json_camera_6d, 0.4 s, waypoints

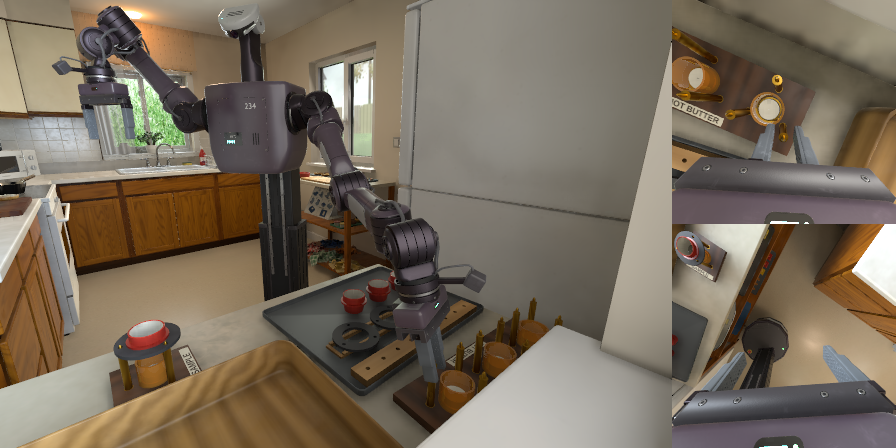R -578 -231 844, 1 96 26, -96 -6 27, 110. L 159 231 528, 22 97 11, -58 22 -79, 27. Base. Camera 452, -1 -97 -26
{"right": {"position": [-0.578, -0.231, 0.844], "rotation": [-0.273, 0.255, -0.928, -0.962, -0.065, 0.266], "gripper": 0.110}, "left": {"position": [0.159, 0.231, 0.528], "rotation": [0.787, -0.112, -0.607, -0.576, 0.219, -0.787], "gripper": 0.027}, "base": [0.000, 0.000, 0.000]}

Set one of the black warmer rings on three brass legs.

{"right": {"position": [-0.578, -0.236, 0.843], "rotation": [-0.274, 0.254, -0.928, -0.962, -0.064, 0.266], "gripper": 0.110}, "left": {"position": [0.159, 0.226, 0.527], "rotation": [0.786, -0.114, -0.608, -0.577, 0.219, -0.787], "gripper": 0.027}, "base": [0.000, 0.000, 0.000]}
